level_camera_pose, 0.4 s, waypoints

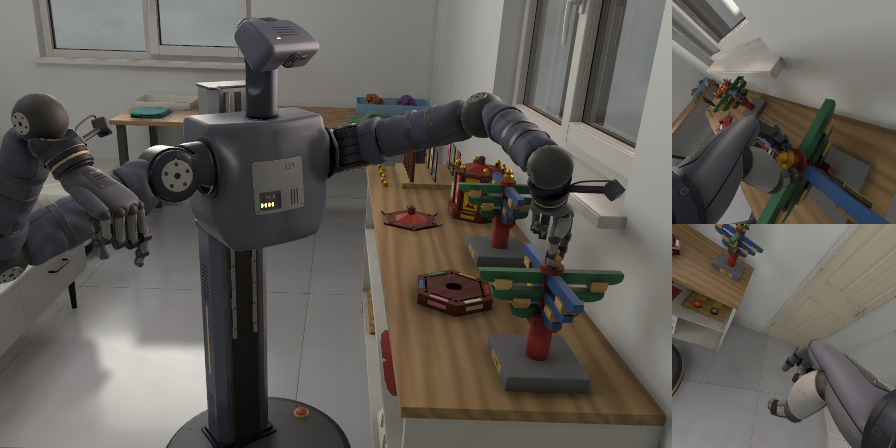R -309 362 816, 0 100 -1, 94 0 -34, 29, tips 15 16 125, 15 77 126, 7 43 74, -10 40 66, -22 39 59. L 428 439 1038, 0 100 0, -51 0 -86, 26, tips 15 -24 125, 24 -65 126, 6 -66 125, -10 -40 66, -21 -39 60. Base. Camera 694, 1 35 94, 100 -3 0
R423590454500600499594500466029t500500500i500500500m500500500r500500500l500500500 L607610509500600500449500414026t500500500i500500500m500500500r500500500l500500500 B500500500

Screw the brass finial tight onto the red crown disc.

Rl500500499 L607610509500600500405500469008t501481496i498509497m499508498r500500497l501500497
